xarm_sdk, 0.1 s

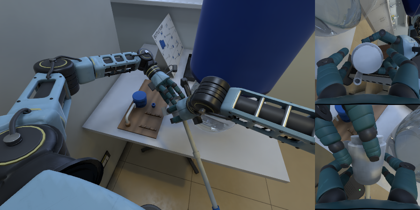R 445 163 894, 33 37 -87, 81 -59 5, 63, tips 19 -40 131, 19 39 131, -19 38 131, -19 -39 131. L 466 201 912, -23 -89 -39, -46 -26 85, 83, tips 18 50 131, 19 -50 131, -19 -49 131, -19 50 131. Base. Head 35 48. Camera 119 47 1311, 55 38 -74, 57 -82 0
right.set_servo_cartesian([444.6, 163.3, 894.2, 176.6, -29.4, 55.8])
right.set_gripper_position(482)
right.move_thumb(19.0, -40.1, 130.7)
right.move_index(18.6, 39.4, 131.2)
right.move_middle(-18.6, 38.4, 131.3)
right.move_ring(-18.6, -39.3, 130.9)
left.set_servo_cartesian([466.5, 200.7, 912.1, 114.7, -20.3, -23.6])
left.set_gripper_position(633)
left.move_thumb(18.4, 49.7, 130.7)
left.move_index(18.6, -49.7, 131.1)
left.move_middle(-18.6, -49.3, 131.0)
left.move_ring(-18.6, 49.8, 131.4)
base.move(0.0, 0.0, 0.0)
head.move(35.0, 47.9)

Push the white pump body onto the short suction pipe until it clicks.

right.set_servo_cartesian([444.5, 163.4, 894.5, 176.5, -29.3, 55.8])
right.set_gripper_position(368)
right.move_thumb(18.8, -4.4, 120.2)
right.move_index(18.6, -13.9, 108.2)
right.move_middle(-18.6, -14.6, 107.3)
right.move_ring(-18.6, 13.4, 108.1)
left.set_servo_cartesian([480.6, 240.4, 924.9, 117.6, -16.4, -22.7])
left.set_gripper_position(631)
left.move_index(18.6, -49.4, 131.1)
left.move_middle(-18.6, -49.7, 131.0)
left.move_ring(-18.6, 49.5, 131.5)
